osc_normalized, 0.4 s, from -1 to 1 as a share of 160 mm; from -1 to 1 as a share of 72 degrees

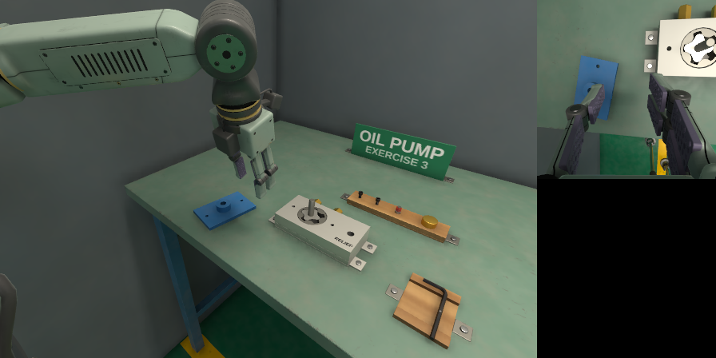R 638 -95 117, 33 -2 -94, -52 -84 -16, 50. Camera 221 -183 373, 85 12 -52, 13 -99 -1

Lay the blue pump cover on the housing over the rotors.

[-0.011, 0.385, -0.031, -0.006, -0.133, -0.001, 0.16]
